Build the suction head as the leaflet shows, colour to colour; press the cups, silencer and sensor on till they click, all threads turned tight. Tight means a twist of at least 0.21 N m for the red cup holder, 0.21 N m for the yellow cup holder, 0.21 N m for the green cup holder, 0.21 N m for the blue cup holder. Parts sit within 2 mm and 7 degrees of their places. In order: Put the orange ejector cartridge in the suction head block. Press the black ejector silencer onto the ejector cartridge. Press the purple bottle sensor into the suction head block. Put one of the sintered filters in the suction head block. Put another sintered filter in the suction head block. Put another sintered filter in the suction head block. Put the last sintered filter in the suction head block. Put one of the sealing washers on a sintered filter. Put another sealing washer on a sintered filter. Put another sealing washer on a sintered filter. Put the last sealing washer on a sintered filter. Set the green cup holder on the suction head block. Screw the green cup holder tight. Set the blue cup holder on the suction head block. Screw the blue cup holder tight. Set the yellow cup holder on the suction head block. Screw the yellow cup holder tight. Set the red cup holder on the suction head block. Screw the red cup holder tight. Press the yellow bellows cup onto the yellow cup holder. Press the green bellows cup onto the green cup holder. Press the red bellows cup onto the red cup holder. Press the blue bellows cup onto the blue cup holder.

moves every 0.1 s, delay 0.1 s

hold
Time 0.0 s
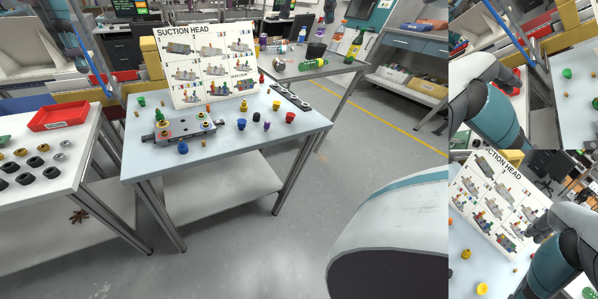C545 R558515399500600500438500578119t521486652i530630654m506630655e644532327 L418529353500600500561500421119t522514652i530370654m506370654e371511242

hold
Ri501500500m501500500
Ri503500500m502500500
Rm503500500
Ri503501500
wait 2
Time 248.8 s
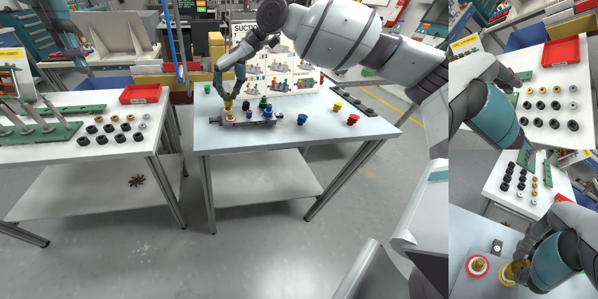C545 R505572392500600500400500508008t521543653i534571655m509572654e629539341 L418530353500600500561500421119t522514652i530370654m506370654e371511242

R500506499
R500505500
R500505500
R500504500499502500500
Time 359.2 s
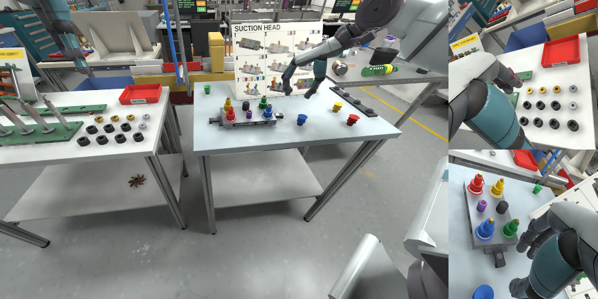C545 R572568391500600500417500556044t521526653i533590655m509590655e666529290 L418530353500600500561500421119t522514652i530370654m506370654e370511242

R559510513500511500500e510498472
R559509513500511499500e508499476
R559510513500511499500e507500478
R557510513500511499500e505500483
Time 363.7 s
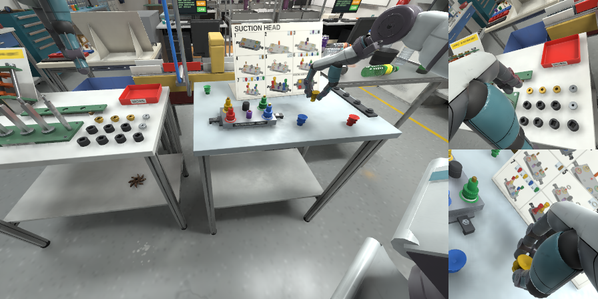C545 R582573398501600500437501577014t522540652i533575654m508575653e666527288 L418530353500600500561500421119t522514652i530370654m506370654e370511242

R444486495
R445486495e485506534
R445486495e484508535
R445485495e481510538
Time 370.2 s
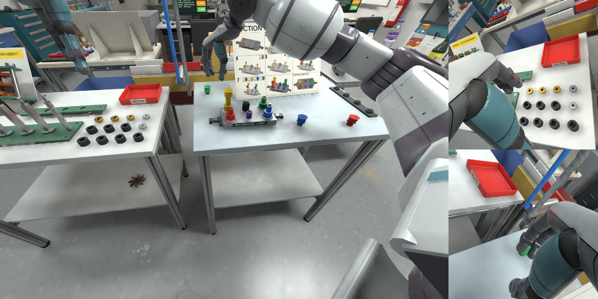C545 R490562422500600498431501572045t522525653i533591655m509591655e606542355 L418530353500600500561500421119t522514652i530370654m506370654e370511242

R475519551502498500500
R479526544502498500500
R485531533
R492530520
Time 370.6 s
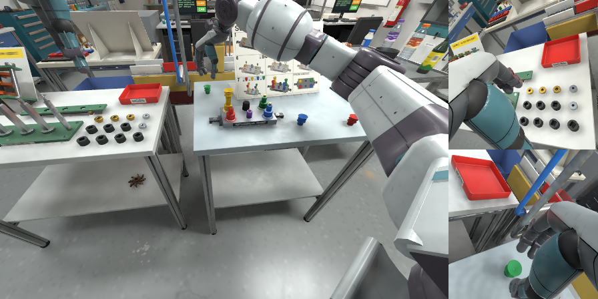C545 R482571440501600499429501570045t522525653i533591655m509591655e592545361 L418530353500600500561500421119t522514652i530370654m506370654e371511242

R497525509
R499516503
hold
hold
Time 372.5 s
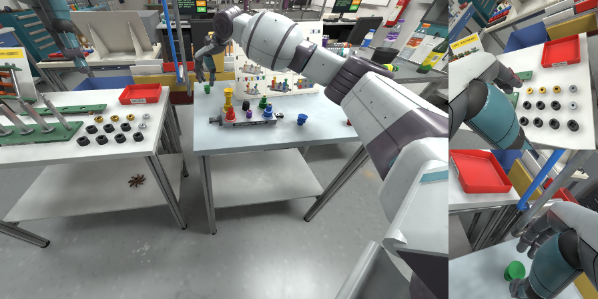C545 R480580442500600500429500570045t522525653i533591655m509591655e591548361 L418529353500600500561500421119t522514652i530370654m506370654e371511242

R501520500
R500517501
R500511501
R500504500
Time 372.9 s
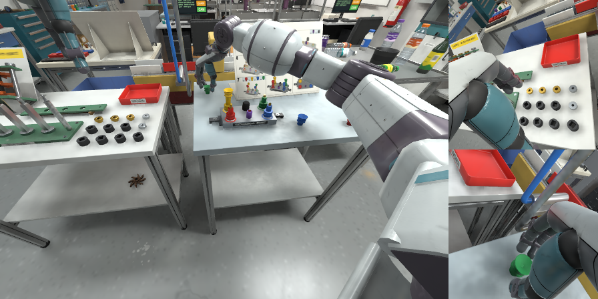C545 R481586442500600500429500570045t522525653i533591655m509591655e592550360 L418530353500600500561500421119t522514652i530370654m506370654e371511242

hold
hold
hold
hold
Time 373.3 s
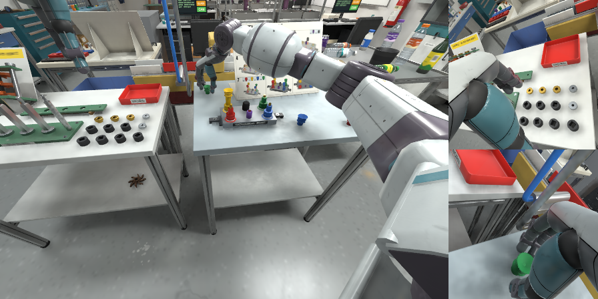C545 R481587442500600500429500570045t522525653i533591655m509591655e592551360 L418530353500600500561500421119t522514652i530370654m506370654e371511242

hold
hold
R501501500
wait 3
Rt500501500i500497500m501498500
Rt500504500i500494500m501495500
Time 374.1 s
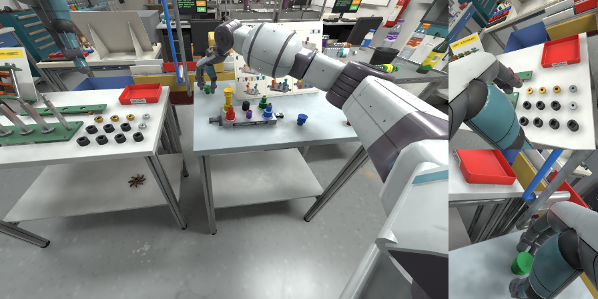C545 R481587442500600500429500570044t522526653i533590655m509591655e592551360 L418530353500600500561500421119t522514652i530370654m506370654e371511242

hold
Rt500504500i500494500m500495500
Rt500503500i500494500m500495500
Rt500503500i500494500m500495500
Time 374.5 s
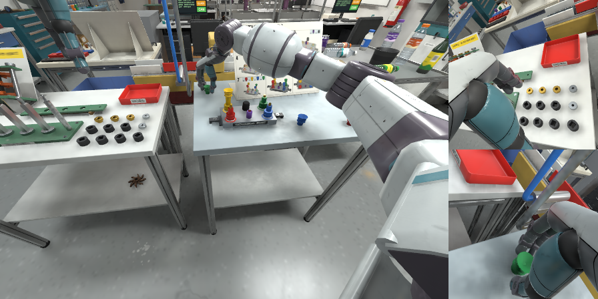C545 R481587442500600500429500570033t522530653i533582655m509584655e592551360 L418530353500600500561500421119t522514652i530370654m506370654e371511242

Rt499503500i500494500m500495500
Rt499504500i500494500m500495500
Rt500504500i500494500m500495500
Rt500499500i500499499m500495500
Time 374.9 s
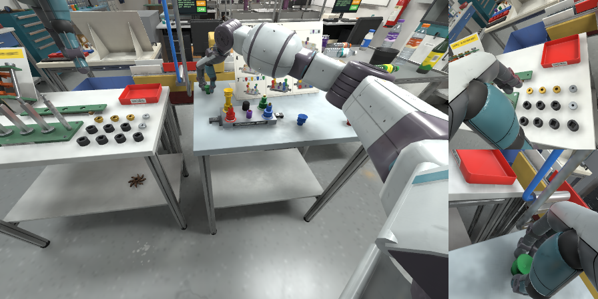C545 R481587442500600500429500570024t521533653i534577655m509578655e592551360 L418530353500600500561500421119t522514652i530370654m506370654e371511242

Ri500500499m500494500
Rt501507499i500495499m499498499
Rt502518496i499490498m499496497
Rt502519496m499496497
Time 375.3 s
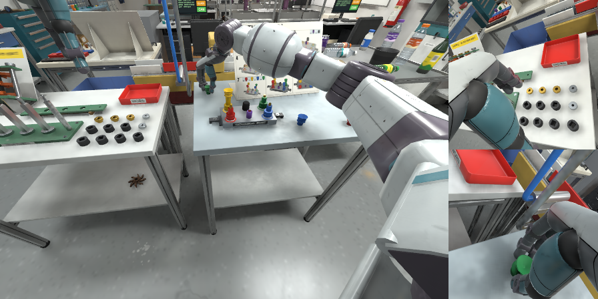C545 R481587442500600500429500570021t521533653i534575655m509576654e592551360 L418530353500600500561500421119t522514652i530370654m506370654e371511242

R500499500t502518495i498490497m500494497
R500492500t502518495i498489496m500493497
R502484499t502518495i498488496m500492497
R513479490500502500500i498488496
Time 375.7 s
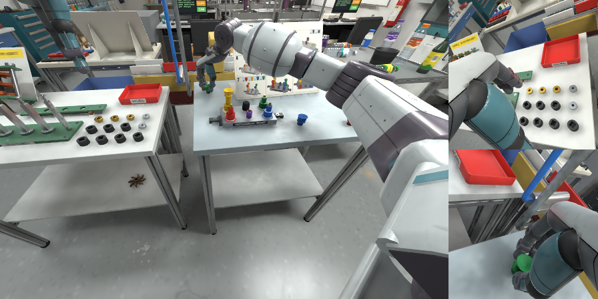C545 R481584442500600500429500570017t521537652i534574655m509575654e592550360 L418530353500600500561500421119t522514652i530370654m506370654e371511242

R526479480500503500500t503518495m499492497
R538481471500504500500e544489483
R542483467500504500500t503520494i498488496m499492497e549486479
R544484465500504500500t503522493i497487495m499491496
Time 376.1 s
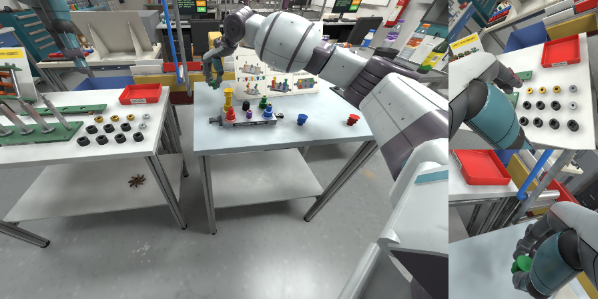C545 R494577432500600501432499574015t521537652i534572654m509573653e607546354 L418530353500600500561500421119t522514652i530370654m506370654e370511242

R543485465499504500500t503523493
R543484465498504500500t503524493i497486495m500491496
R544485465498504500500
R544484465499503500500
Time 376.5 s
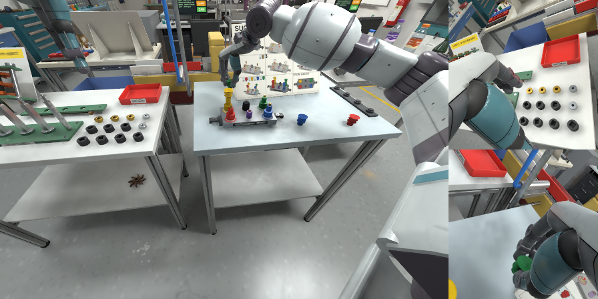C545 R511571418500600501436499577014t520539652i533572654m509573653e626541343 L418530353500600500561500421119t522514652i530370654m506370654e371511242

R545484465499504500500
R544484465499504500500
R543485466499504500500
R539488469499503500500
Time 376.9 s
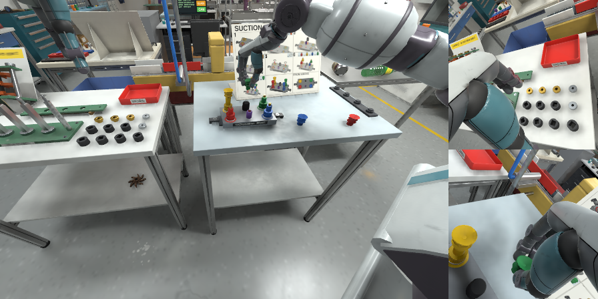C545 R528564405500600502441499581013t521539652i533572654m509573653e642535328 L418530353500600500561500421119t522514652i530370654m506370654e370511242

R533492474498503500500
R523498481
R514503488
R507505495
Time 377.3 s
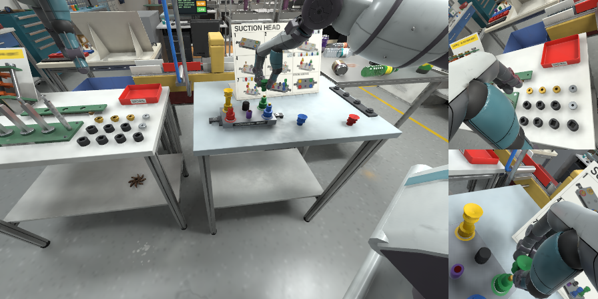C545 R538563396500600501443499582014t520538653i533572655m509573653e651531317 L418530353500600500561500421119t522514652i530370654m506370654e370511242

hold
hold
hold
R499503501
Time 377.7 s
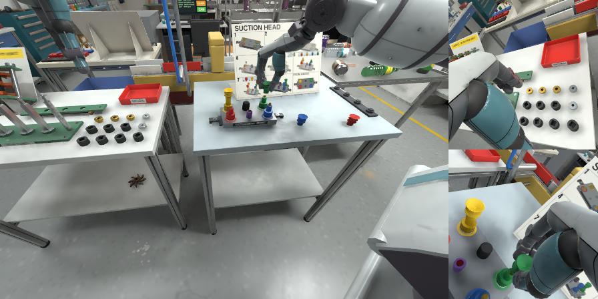C545 R539564396500600500443500582016t520537653i534573655m509574654e652530316 L418530353500600500561500421119t522514652i530370654m506370654e371511242

R499506501
R499509501499500501500
R499508501e502504499
R500508500
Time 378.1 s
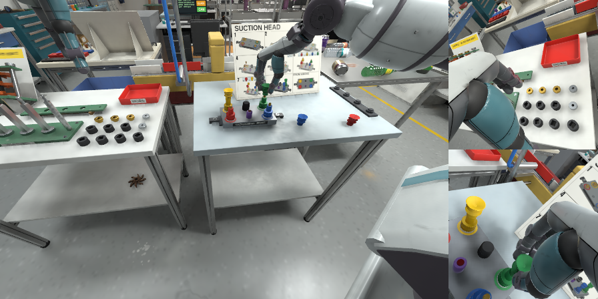C545 R539567396499600499443500582018t520536653i534574655m509575654e652531316 L418530353500600500561500421119t522514652i530370654m506370654e371511242

R500507500
R500508500
R500506500t505526491i497483494m499489496
R500508500
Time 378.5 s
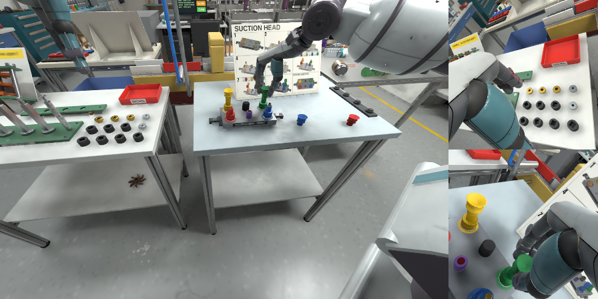C545 R539568396499600499443500582019t520535653i534574655m509575654e652531316 L418530353500600500561500421119t522514652i530370654m506370654e370511243

R500511500
R500513500500500499500
R500514500t504527492i497485495m500488495
hold
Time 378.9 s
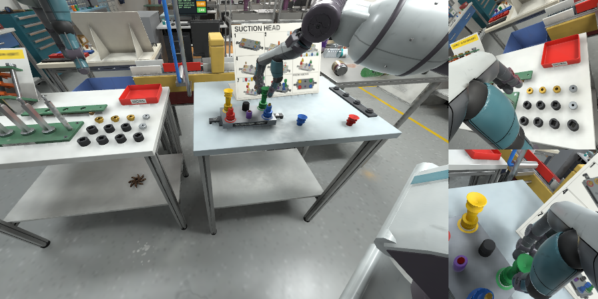C545 R539569397499600500443499582019t520535653i535574655m509575654e652531317 L418530353500600500561500421119t522514652i530370654m506370654e370511243

hold
hold
R500509500
R500505499
R500500500
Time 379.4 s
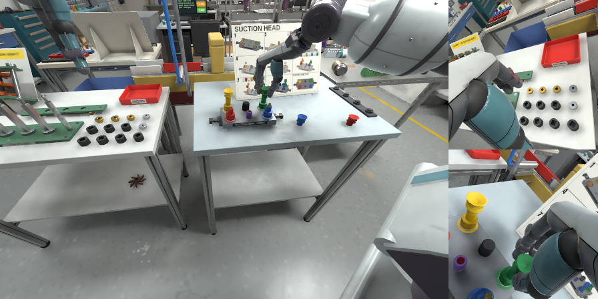C545 R539569397499600500443500582019t520535653i535574655m509575654e652531316 L418530353500600500561500421119t522514652i530370654m506370654e370511243

R500497499
R500496499
Rt503521494i497488496m499491496
Rt503522494m499490496
Rt503525493i496486495m499489495
Rt504527491i496485494m499488494
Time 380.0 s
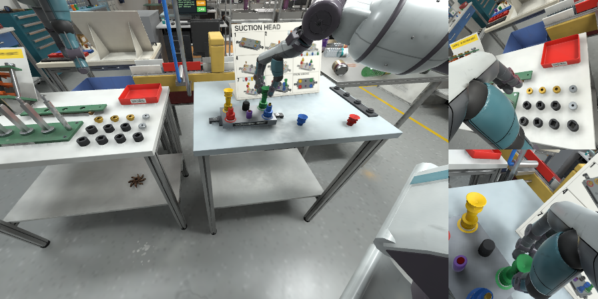C545 R539568396499600499443500582020t520535653i535574655m509575654e652531316 L418530353500600500561500421119t522514652i530370654m506370654e371511242

Rt502514497i498492498m500494498
Rt501500500i501500500m501500500
Rt500499500m500501500
Ri500501500
Rt500500499m500500499
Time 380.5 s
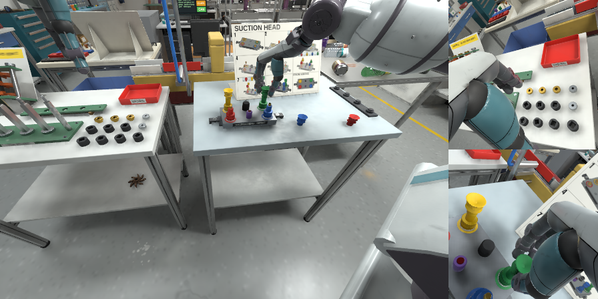C545 R539568396499600500443500582024t520533654i536576656m509578655e652531316 L418530353500600500561500421119t522514652i530370654m506370654e370511242

Rt500499500i499501500m500501500
Rt500495499i500505499m500505499
Rt501492500i500511498m500509499
Rt501491500i499514499m500511500
Rt501495500
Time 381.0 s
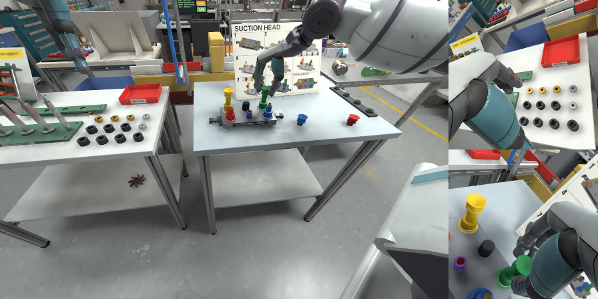C545 R539568396499600499443500582037t521527653i535584654m509584654e652531316 L418530353500600500561500421119t522514652i530370654m506370654e370511242

Rt501499500i499504500
Rt500501500i499500500
R500496500t500502500
R499488500
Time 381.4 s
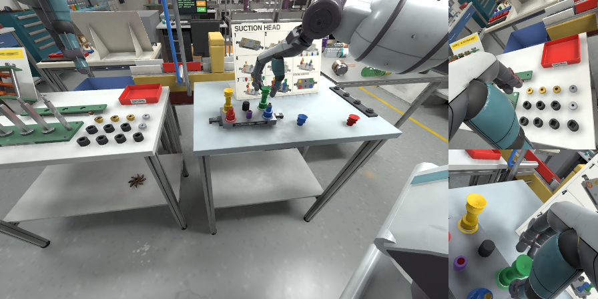C545 R539568396499600499443500582045t521524653i534590654m509590655e652531316 L418530353500600500561500421119t522514652i530370654m506370654e370511242

R504478499500501500500
R514472497
R529478493500502500500
R544492490500502500500e524492462
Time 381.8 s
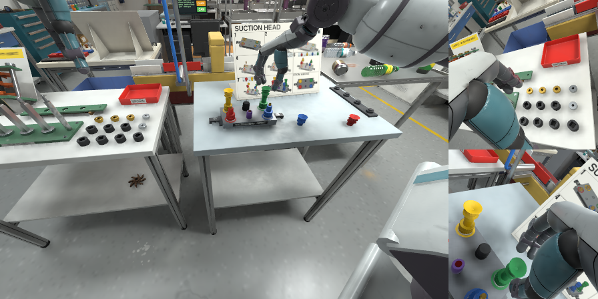C545 R542559395499600500444500583044t521526653i534590655m509590655e654530313 L418530353500600500561500421119t522514652i530370654m506370654e371511242

R555506488500503500500e528492451
R558512487500503500500e528490445
R557514487500503500500e525489444
R556515487499503500500e521490446
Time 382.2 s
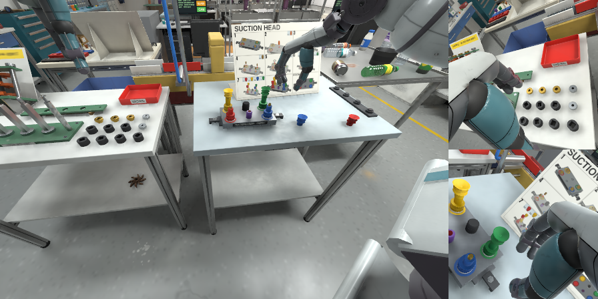C545 R563561391499600500447500585044t521526653i534590655m509590655e664526292 L418530353500600500561500421119t522514652i530370654m506370654e370511242

R556514488499503500500e518494448
R557514488500503499500e515497450
R557514487500503499500e512499452
R556514487500503500500e510500453
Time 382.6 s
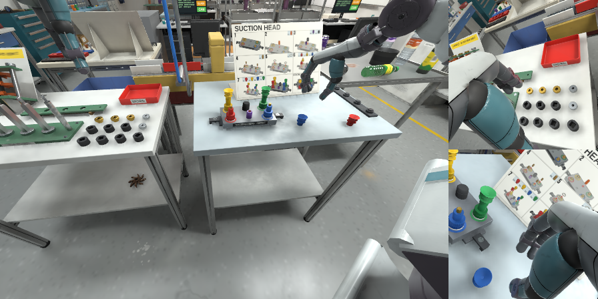C545 R586567386500600500450500587044t521526653i534590655m509590655e671524272 L418530353500600500561500421119t522514652i530370654m506370654e370511242

R556514487500503500500e507501457
R556514488500503500500e506503458
R553515488499503499500e504504465
R545515490e503505471
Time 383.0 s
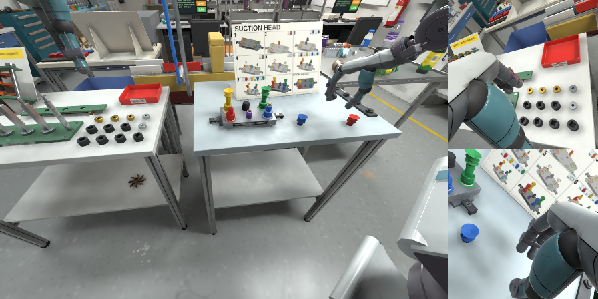C545 R608572380499600501454499589044t521526653i534590655m509590655e673526255 L418530353500600500561500421119t522514652i530370654m506370654e370511242

R534514493500502499500
R521513495
R511510497
hold
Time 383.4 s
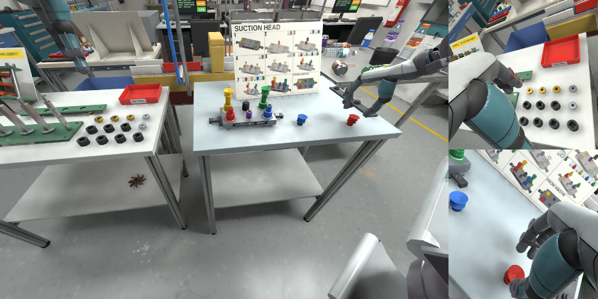C545 R620578378500600500456500590044t521526653i534590655m509590655e673527249 L418530353500600500561500421119t522514652i530370654m506370654e370511242

hold
hold
R500506500
R500512500
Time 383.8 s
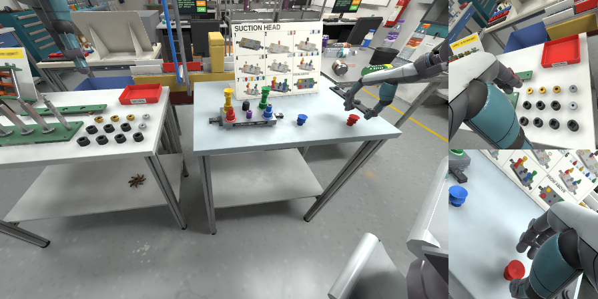C545 R621579378500600500456500590044t521526653i534590655m509590655e673527249 L418530353500600500561500421119t522514652i530370654m506370654e371511242

R501518501
R501519501
R500516501e500504502
R500511500e500504501
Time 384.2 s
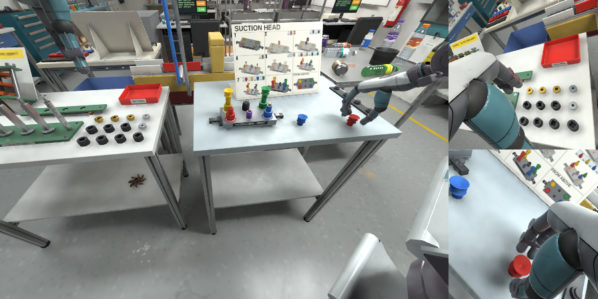C545 R621586378500600500456500590044t521526653i534590655m509590655e673527249 L418530353500600500561500421119t522514652i530370654m506370654e370511242

Re500503500
hold
hold
hold
hold
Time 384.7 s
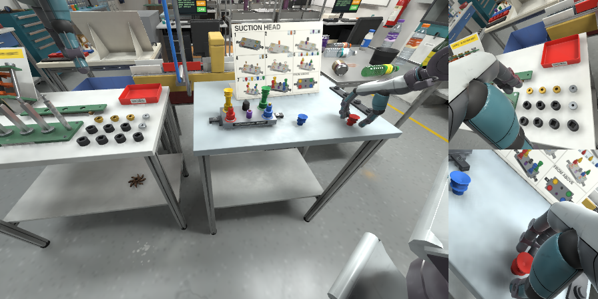C545 R621587378500600500456500590044t521526653i534590655m509590655e674528249 L418530353500600500561500421119t522514652i530370654m506370654e371511242

Rt500503500i500497500m500496500
Rt500504500i500495500m500495500
Rt500504500m500495500
Rt500504500i500495500m500495500
Rt500503500i500495500m500495500
